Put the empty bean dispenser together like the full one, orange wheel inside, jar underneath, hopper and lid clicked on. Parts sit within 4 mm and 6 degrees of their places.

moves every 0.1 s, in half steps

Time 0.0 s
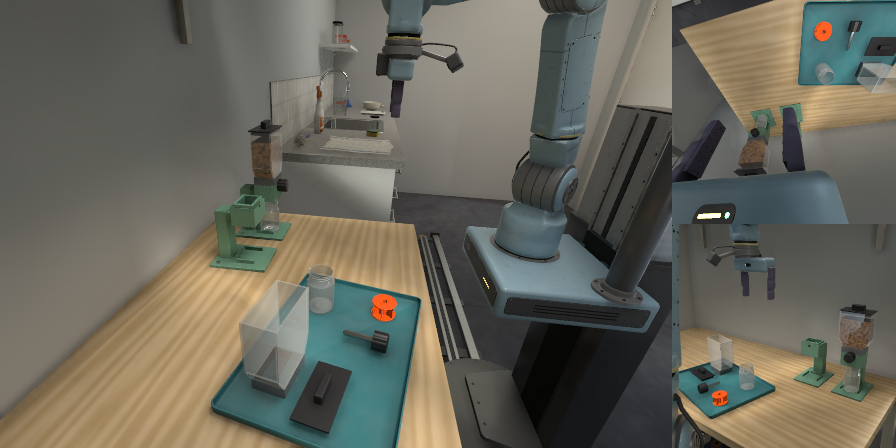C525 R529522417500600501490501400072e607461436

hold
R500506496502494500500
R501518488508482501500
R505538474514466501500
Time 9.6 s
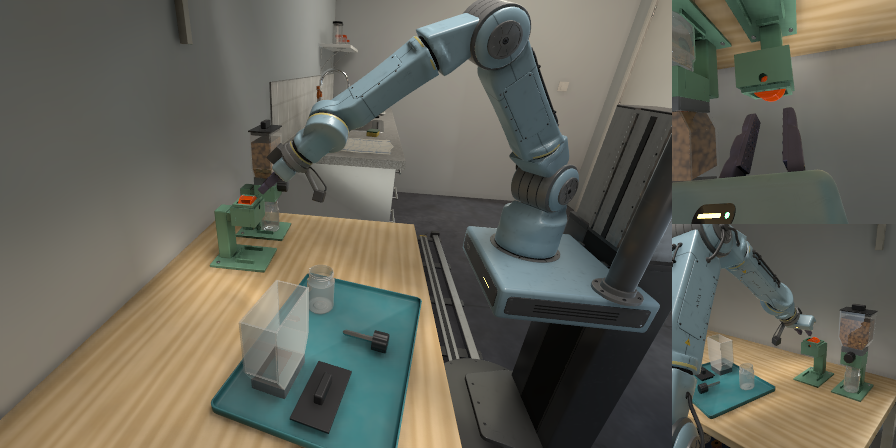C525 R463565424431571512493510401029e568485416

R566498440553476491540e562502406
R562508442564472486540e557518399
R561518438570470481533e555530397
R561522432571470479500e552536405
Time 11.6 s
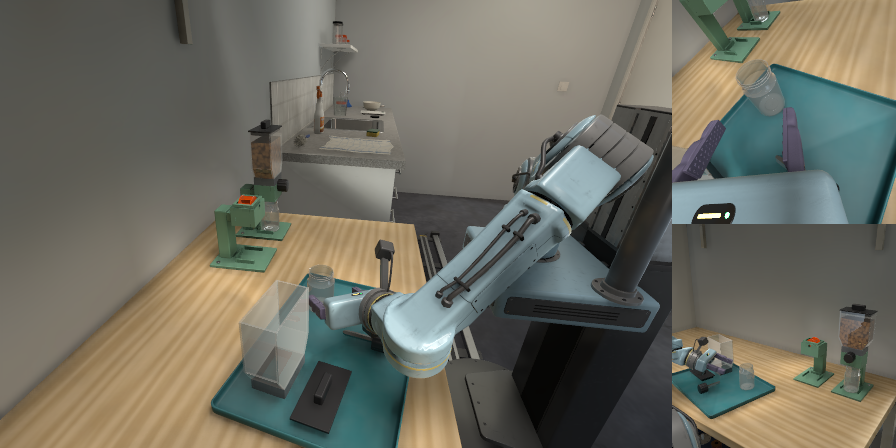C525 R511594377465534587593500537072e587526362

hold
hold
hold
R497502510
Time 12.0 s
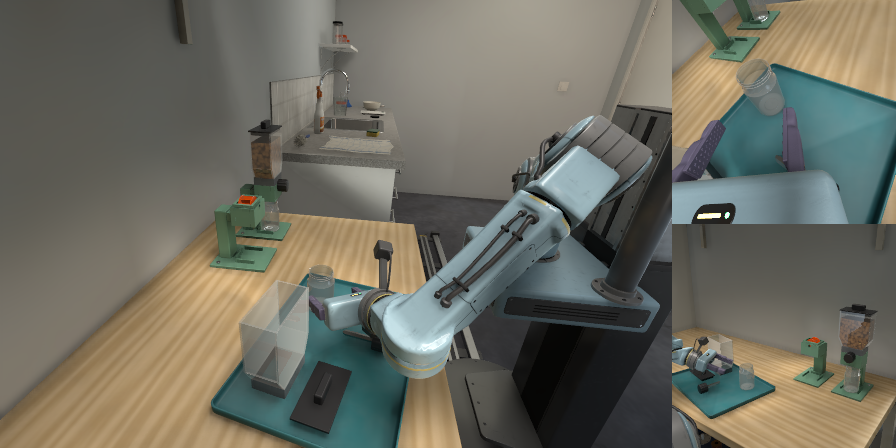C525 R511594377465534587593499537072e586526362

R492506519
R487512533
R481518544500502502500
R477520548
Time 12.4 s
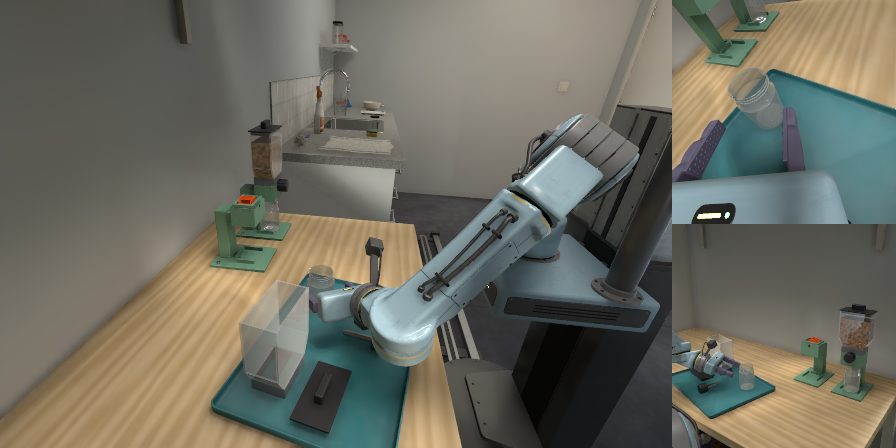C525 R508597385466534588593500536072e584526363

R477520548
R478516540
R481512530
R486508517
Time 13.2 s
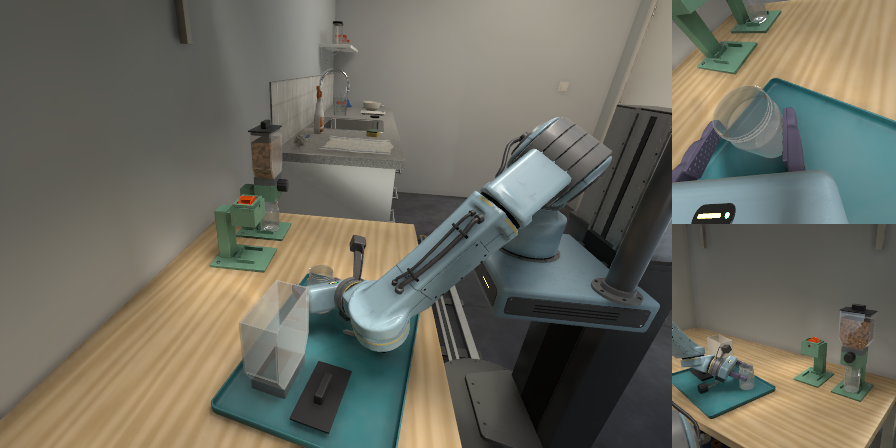C525 R502601393466534588593500536072e578528366

hold
hold
hold
hold
hold
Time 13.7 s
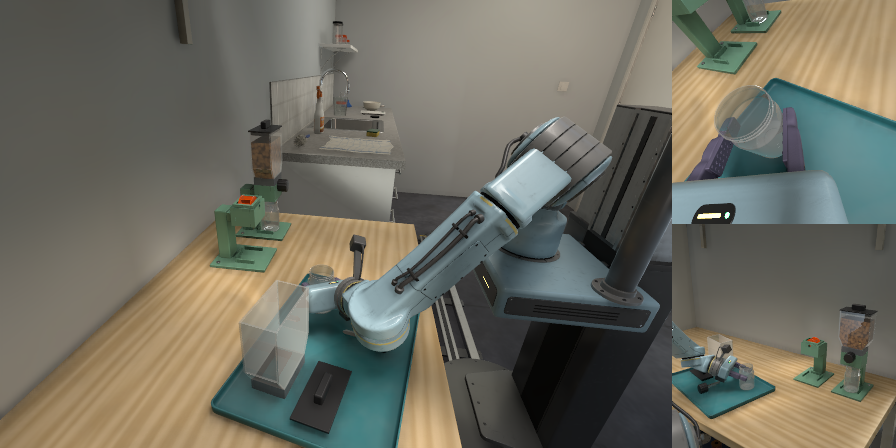C525 R502601393466534588593500536053e578528366

R500490500500498500500
R502476504500494500500
R506458521500484500500e532450505
R508446541500472500500
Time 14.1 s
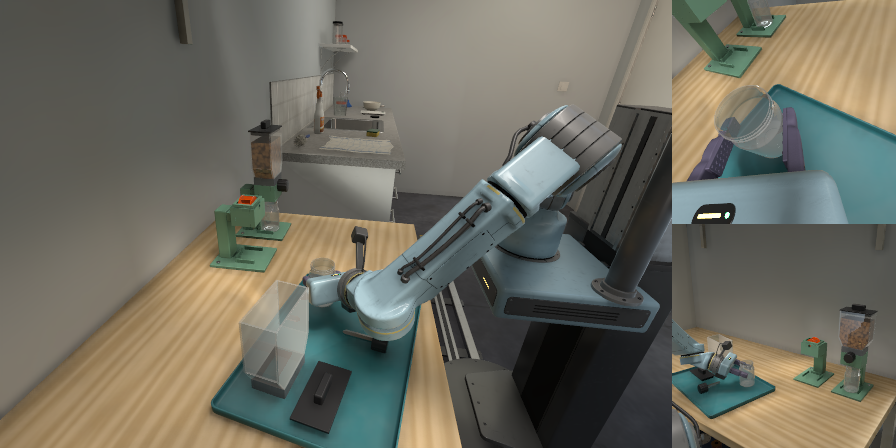C525 R503596395461534585591500542053e581522366

R503450569500462502500
R493466590500456504500
R481490587500462502500
R472504576500470500500
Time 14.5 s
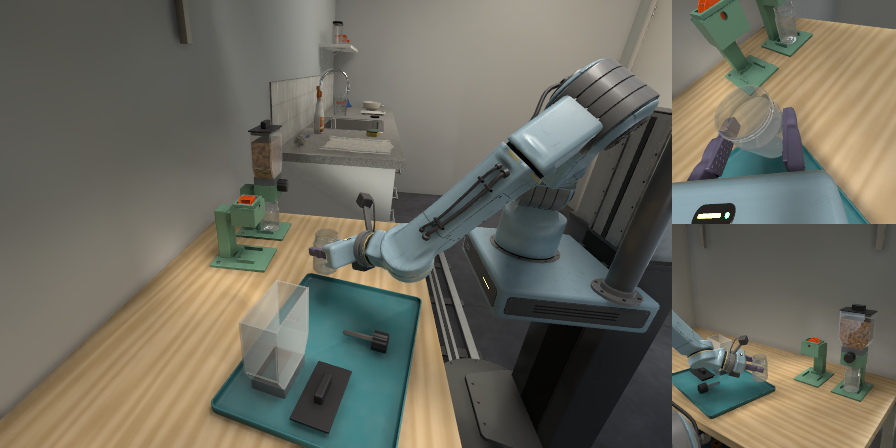C525 R501588412437534570575502566053e588510370

R463508569500474500500
R460510558500478500500
R459510548500480502500e468532499
R457512544500482502500e454518515
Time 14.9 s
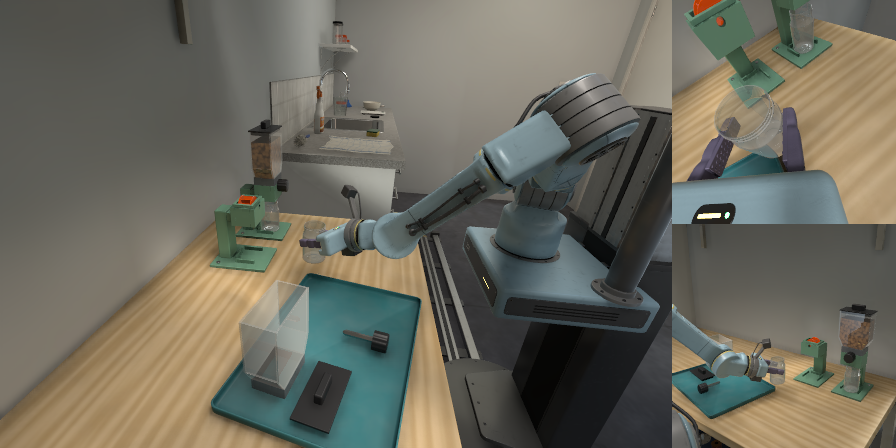C525 R493590425426534558562502578053e583515369

R451516543500482500500e430492551
R435522546500478500500e407482581
R425522543500476502500
R437518530500480502500
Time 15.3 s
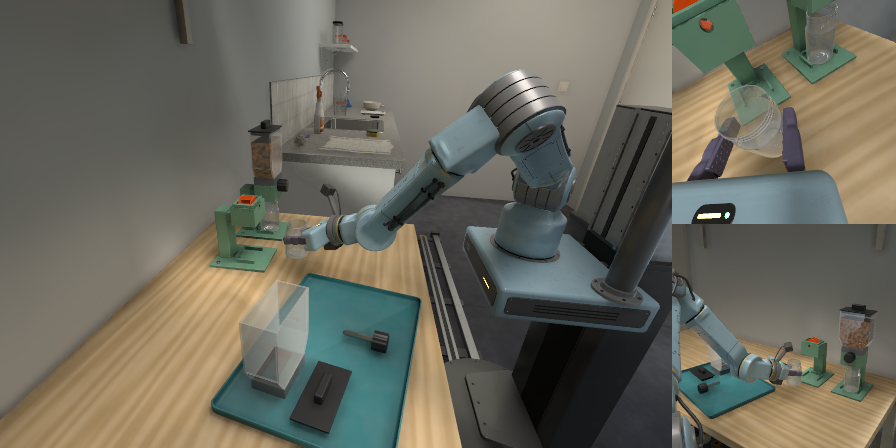C525 R480595436418534546550502587053e565514383

R456514516500488502500
R479504506
R494500499500498500500
hold
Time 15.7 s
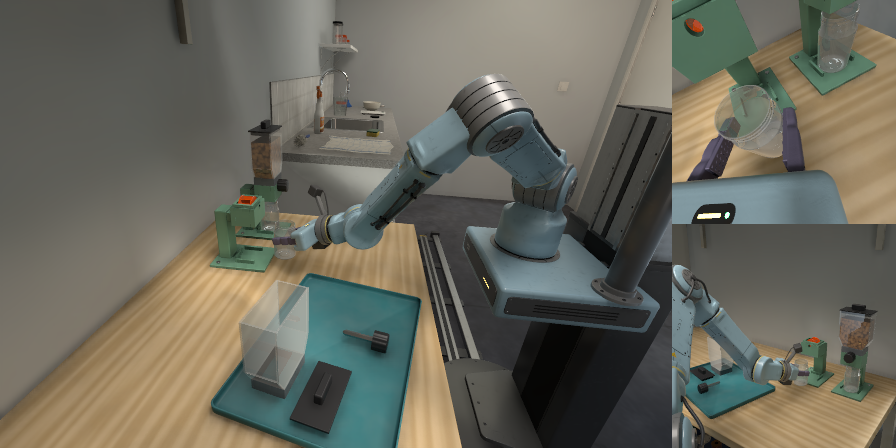C525 R474597438416533542545502589053e560516387

R500500500
hold
hold
R498500500
R490502501
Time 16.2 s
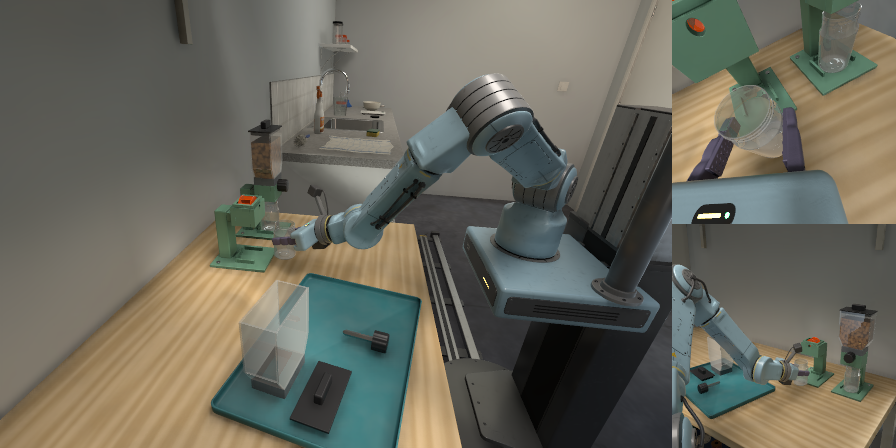C525 R474597438415533542545502589053e560516387

R478506502
R458508502502500498500
R441510504
R433508505
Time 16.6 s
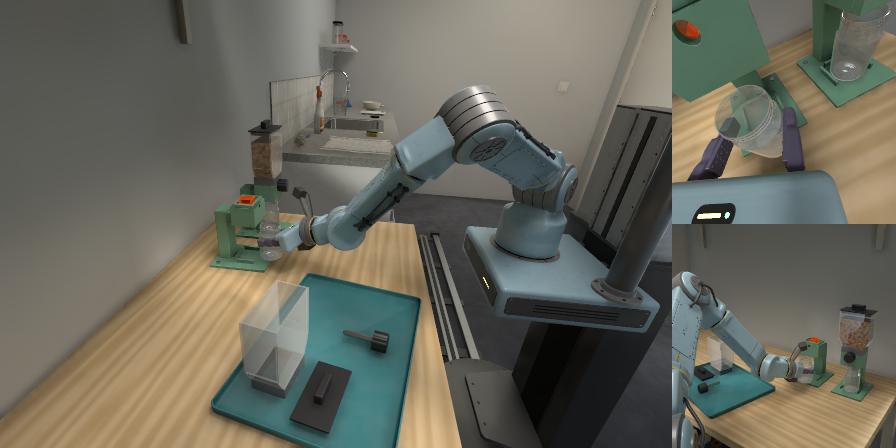C525 R463599438416534542545501589053e556520389

R435506505e473536511
R447504505500500500500
R464504502
R480502502
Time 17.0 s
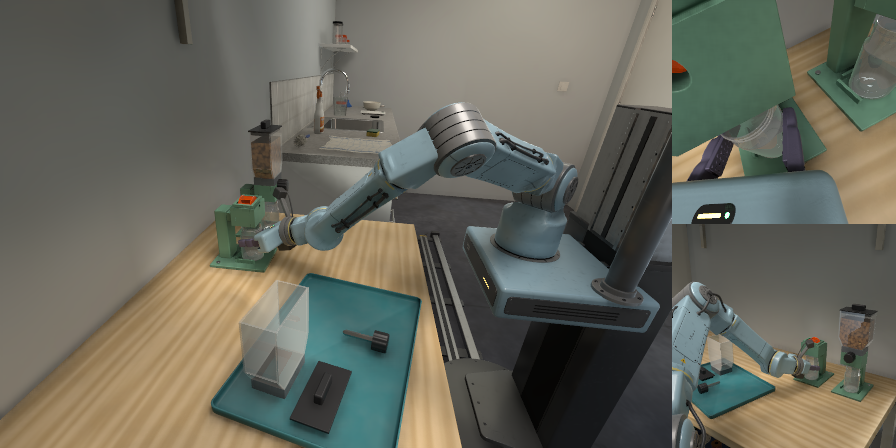C525 R453600439416534543545501589053e551527391

R492502499
R498502500
hold
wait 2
R500500500500500500514
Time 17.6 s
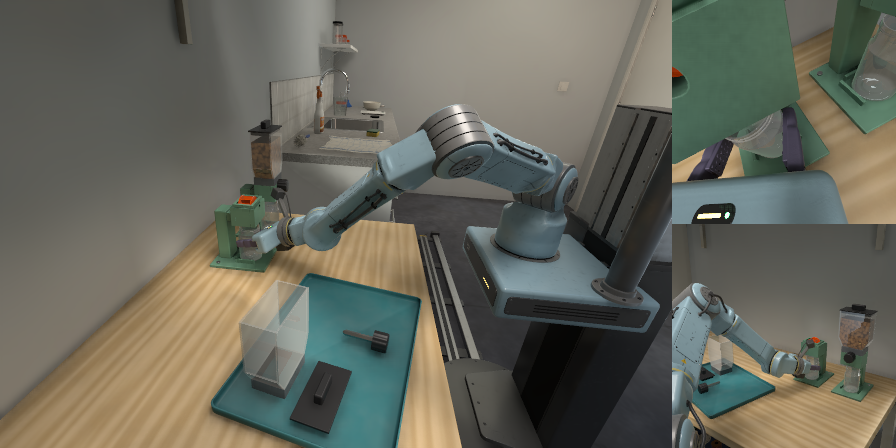C525 R453600439416534542545501589053e550527391

hold
hold
hold
hold
hold
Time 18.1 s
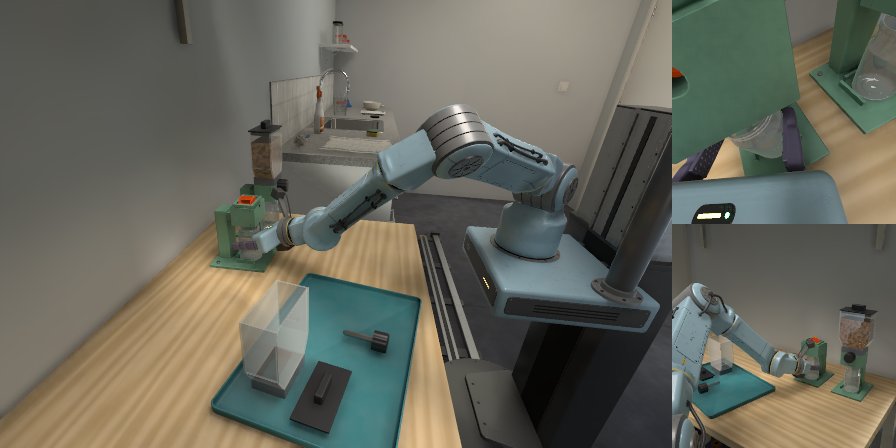C525 R453600439416534542545501589067e550527391

R504500504
R507500509
R516496502
R527490491
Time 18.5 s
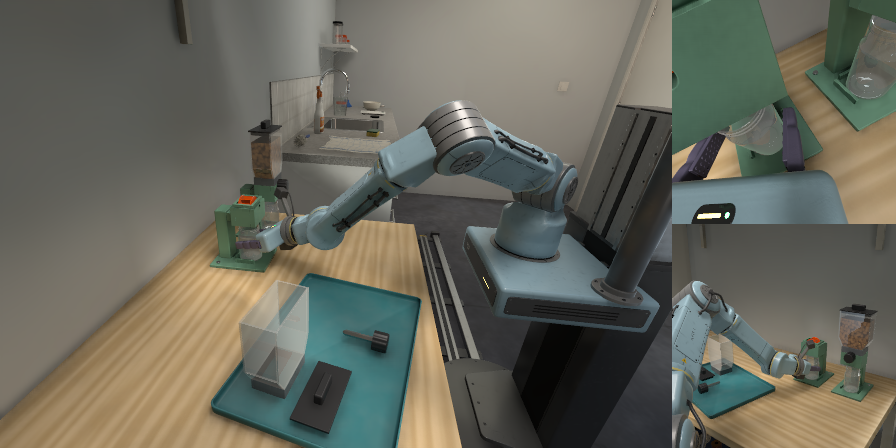C525 R455599440416534542545501589067e551526392

R547480475500500498500
R568476463499500494500
R582472448495498485500
R589476439490496477478e575422478
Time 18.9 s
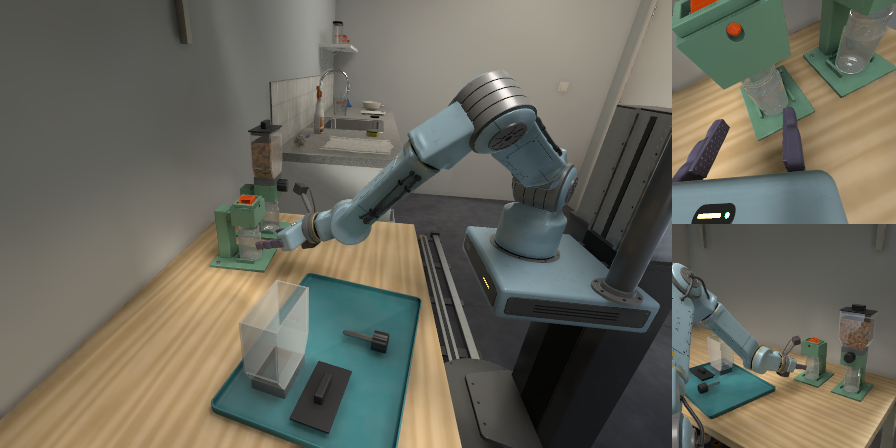C525 R470594430418541540544499590067e561515387

R594480427487494469500
R595484417487494467500
R594488411487494467500
R594490405487494469500
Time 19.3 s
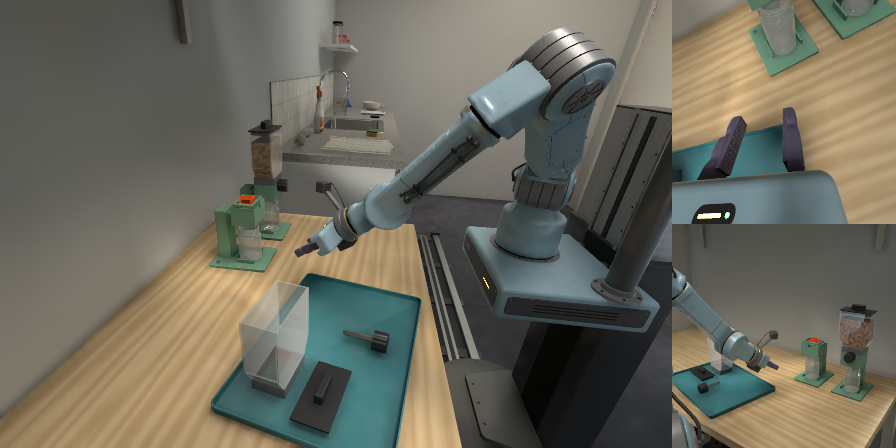C525 R491590412429563531539498592045e580500382

R592492405487494471500
R591494401487492471500e616524425
R589498399487492471500e609524441
R589500401489494471500e595516459
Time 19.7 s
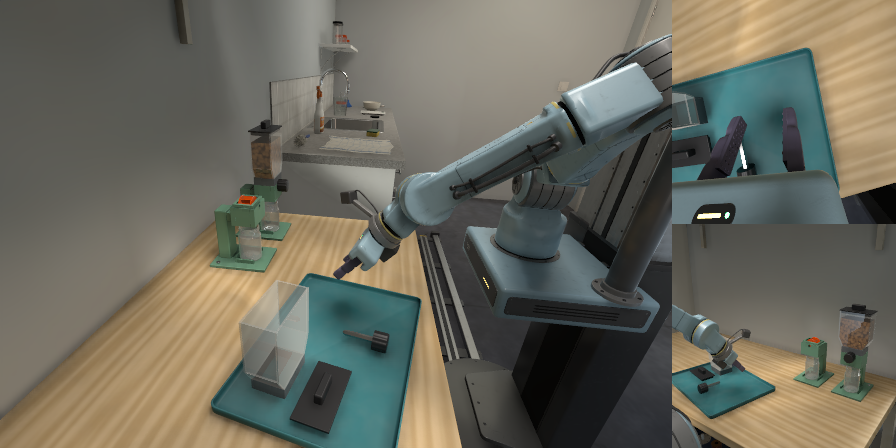C525 R511589391443579521533499594045e604502368

R587506400491496475500
R585512400492496481500
R574526405495496489500
R558536422
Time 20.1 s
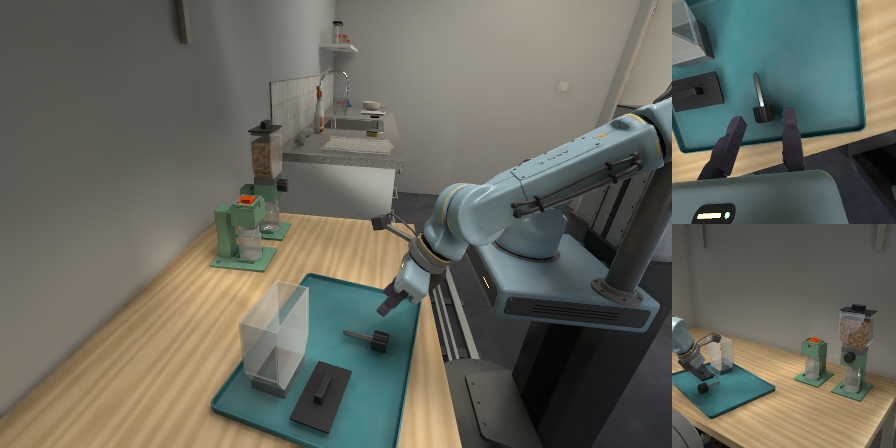C525 R528593370452586516531500595045e622506362

R538538446500500498500
R519530468
R505518486
hold
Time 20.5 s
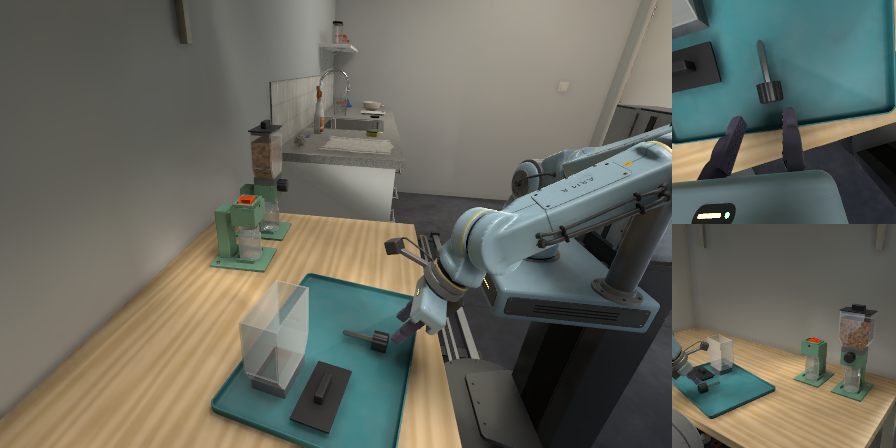C525 R532599364452586516531500595045e627513358

hold
hold
hold
R496508502
R491518505
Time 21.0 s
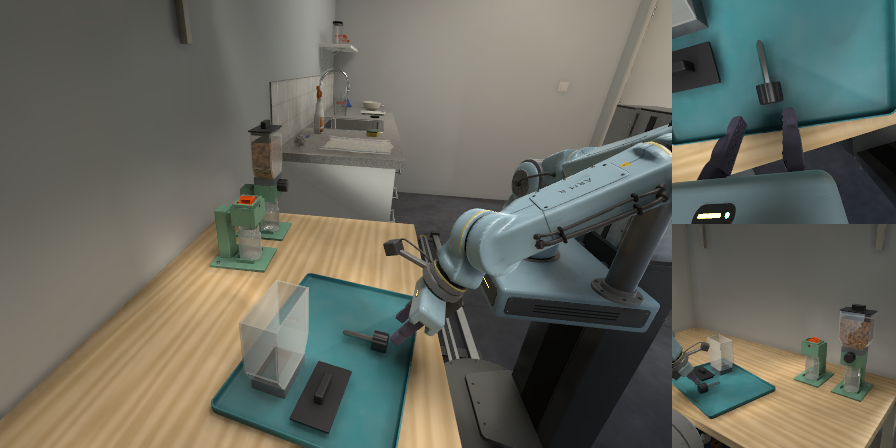C525 R531600364452586516531500595045e626513358

R483534508
R477544510
R475544506
R478536502
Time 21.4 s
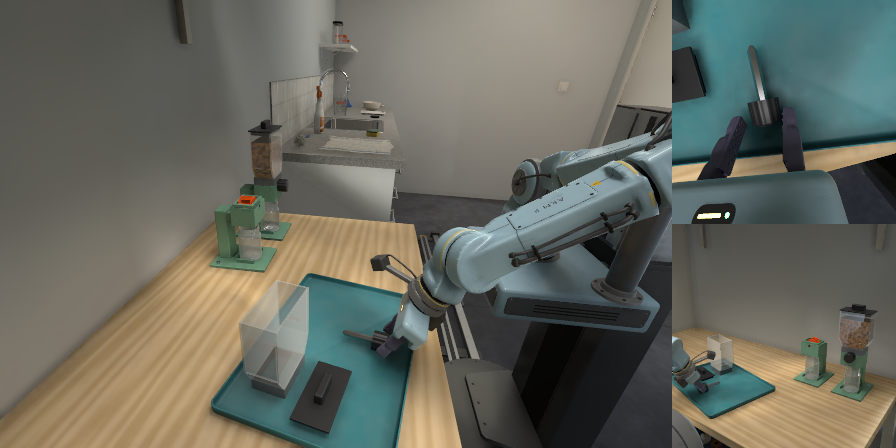C525 R526609366452586516531500595045e619517356

R486522499
R492512497
hold
hold
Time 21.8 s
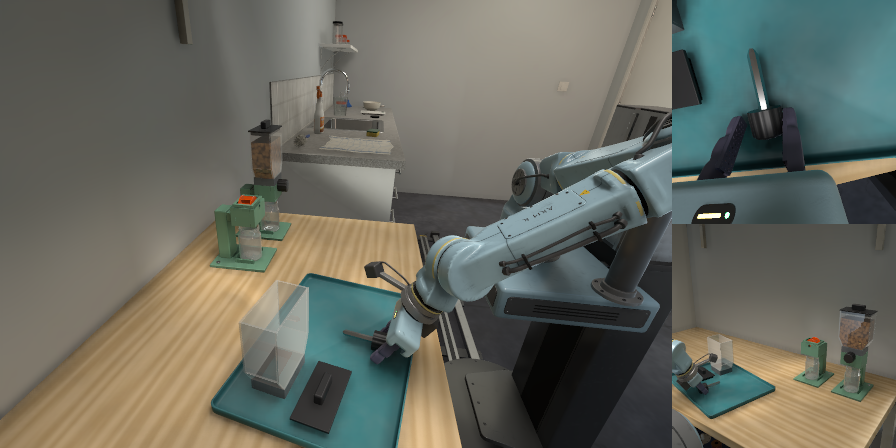C525 R525611366452586516531500595045e616519355

R502500500498500500460
R500500500498500500460
R500500500500500500460
R500500500500500500464
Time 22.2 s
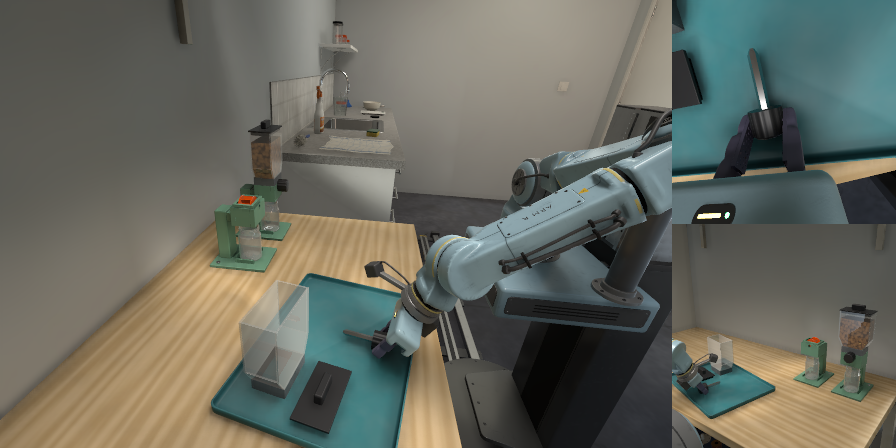C525 R525611366452587515531500595032e616518356

hold
hold
hold
hold
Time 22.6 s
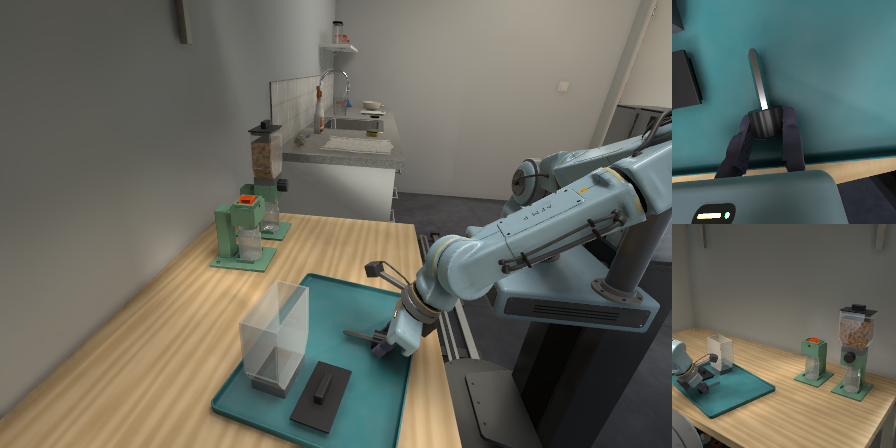C525 R525611366452587515531501595032e616518356

R500490500
R498476504
R492454519
R484438539498498500500
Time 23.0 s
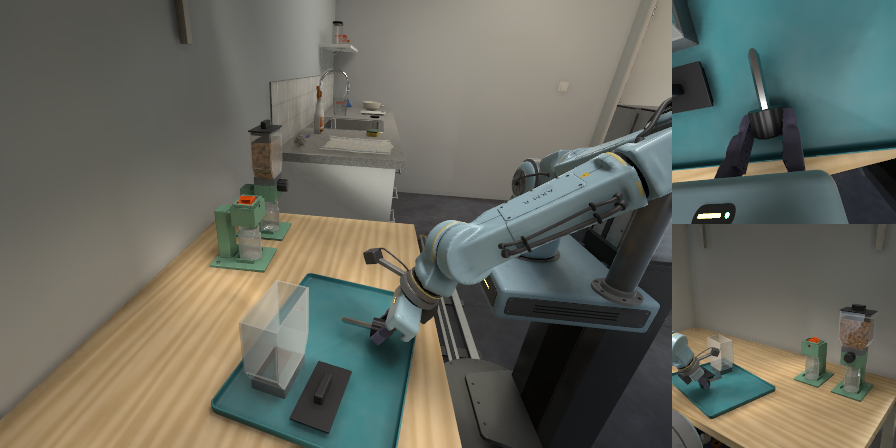C525 R524604368452587515531501595032e616515358

R472434561494496499500
R459438582492494501500
R454452592492494503500
R454462594492494503500
